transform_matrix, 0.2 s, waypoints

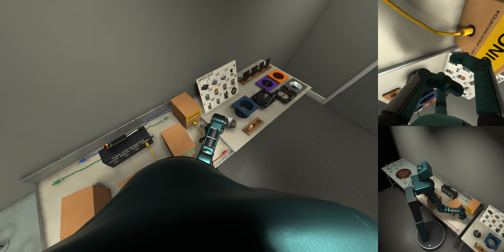R 496 -229 949, 63 -2 -78, 78 -3 63, 40, tips 0 30 107, 24 14 153, -24 14 152. Base. Camera 96 -14 1706, 50 -11 -86, -20 -98 0
matrix: 0.040 0.779 0.625 0.496 0.999 -0.031 -0.025 -0.229 0.000 0.626 -0.780 0.949; gripper: 0.040; thumb: 0.000 0.030 0.107; index: 0.024 0.014 0.153; middle: -0.024 0.014 0.152
base: 0.000 0.000 0.000

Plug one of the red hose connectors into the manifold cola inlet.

matrix: 0.204 0.779 0.593 0.482 0.979 -0.164 -0.122 -0.243 0.003 0.605 -0.796 0.948; thumb: 0.000 0.029 0.108; index: 0.025 0.015 0.153
